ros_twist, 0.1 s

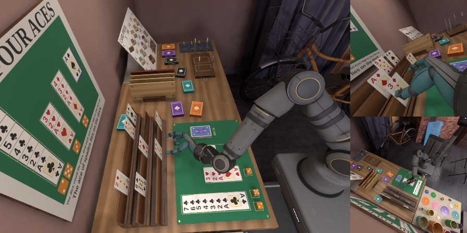R 595 -137 912, 96 0 -27, 0 -100 -1, 40, tips 12 4 105, 13 75 105, 5 36 62. Base. Camera 560 235 1524, 1 -64 -77, -100 4 -4

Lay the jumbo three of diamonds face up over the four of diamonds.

twist: {linear: {x: 0.008, y: 0.000, z: 0.006}, angular: {x: -0.03, y: -0.08, z: -0.01}}
gripper: {position: 0.040}
thumb: {thumb_x: 0.000, thumb_y: 0.000, thumb_z: 0.000}
index: {index_x: 0.000, index_y: 0.000, index_z: 0.000}
middle: {middle_x: 0.000, middle_y: 0.000, middle_z: 0.000}
cmd_vel: {linear: {x: 0.000, y: 0.000}, angular: {z: 0.00}}
